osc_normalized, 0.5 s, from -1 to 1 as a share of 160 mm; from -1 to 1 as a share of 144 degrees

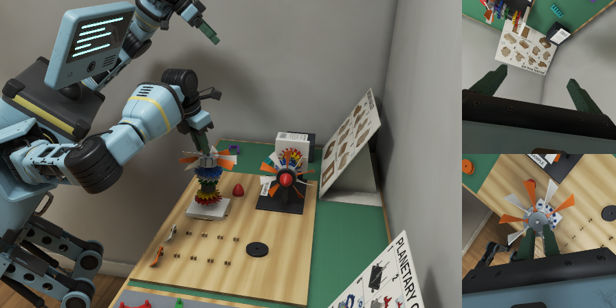R 551 -240 1012, 28 20 -94, 56 -83 -1, 17. L 603 48 1267, 71 0 -71, 0 100 0, 110. Base. Camera 493 -1432 1503, 11 91 -39, 99 -11 2

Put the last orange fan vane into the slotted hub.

[-0.227, -0.412, -0.007, -0.001, 0.001, 0.077, 0.31, 0.000, 0.000, 0.000, 0.000, 0.000, 0.000, -1.00, 0.000, 0.000, 0.000]
